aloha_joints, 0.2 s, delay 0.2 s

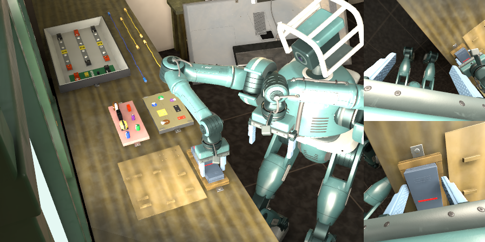R joints 114 55 -113 124 -81 80 10, 373 -214 38, 0 0 -100, 82 -57 0, 67. L joints 140 10 -108 75 138 -98 60, 416 19 302, 0 0 -100, 0 -100 0, 110. Torso joints 253. Base. Camera 1337 416 1241, -60 -47 -64, -57 82 -6
[2.437, 0.181, -1.885, 1.301, 2.416, -1.704, 1.040, 1.00, 1.987, 0.963, -1.977, 2.156, -1.406, 1.397, 0.172, 0.61, 0.253, 0.000, 0.000, 0.000]

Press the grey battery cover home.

[2.436, 0.181, -1.885, 1.301, 2.415, -1.704, 1.039, 1.00, 2.008, 0.965, -1.956, 2.152, -1.376, 1.424, 0.166, 0.61, 0.253, 0.000, 0.000, 0.000]
